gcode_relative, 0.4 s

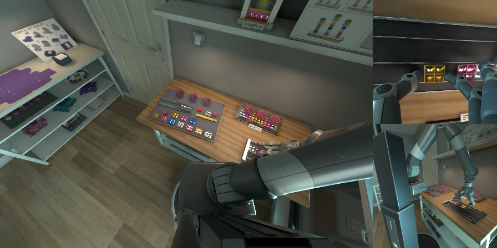R 256 -407 38, 7 12 -99, 48 87 14, 47, tips 0 -38 176, 30 99 175, 0 33 178, -30 108 170. Camera 9 157 825, 53 0 -85, 1 -100 0

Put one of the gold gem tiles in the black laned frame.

G91 G1 X9.4 Y16.7 Z0.8 A1.2 B-0.6 C0.1 S56.9
M100 (thumb) 0.0 -2.6 0.0
M100 (index) 0.0 18.5 -12.5
M100 (middle) 0.0 4.4 0.1
M100 (ring) 0.0 10.2 -8.2
